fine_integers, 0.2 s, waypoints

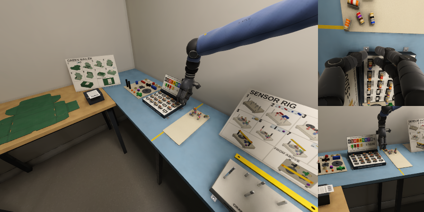R 791 -64 85, -7 6 -100, -75 66 9, 16, tips 0 -20 176, 15 18 178, -15 18 178. Camera 141 10 540, 77 13 -62, 16 -99 0
79079,-6441,8469,12769,-28281,-1323,1554,0,-1965,17639,1517,1843,17766,-1517,1834,17768

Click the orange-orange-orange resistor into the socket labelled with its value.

78962,-12032,8237,9793,-29349,-1458,1562,0,-1990,17649,1517,1815,17760,-1517,1762,17758
